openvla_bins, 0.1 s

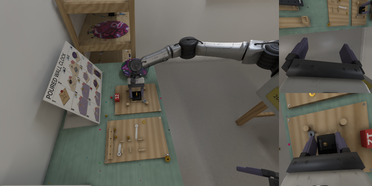R -17 12 783, 6 98 21, -100 7 -6, 55. L 254 240 303, -50 25 83, 19 -90 39, 94. Base. Camera 659, 1 -62 -79

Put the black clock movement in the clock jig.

128 129 129 128 128 128 121 128 128 128 128 128 128 255 128 128 128
